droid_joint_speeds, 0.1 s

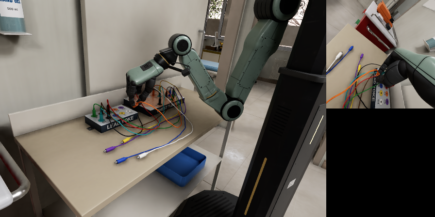R joints -69 7 133 1 -97 -24, 246 451 145, 27 6 -96, 2 100 7, 0, tips 18 44 149, 22 68 150, 8 54 76, -13 52 68. Torso joints 608. Base. Camera -378 748 424, 76 -51 -40, -52 -85 9

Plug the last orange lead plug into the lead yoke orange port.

[0.25, 0.19, -0.16, -0.12, -0.20, 0.89, 1.00, 0.000, 0.000, 0.000, 0.000, 0.000, 0.000, 0.000, 0.000, 0.000, 0.000, 0.000, 0.000, 0.000, 0.000, 0.000, 0.00]
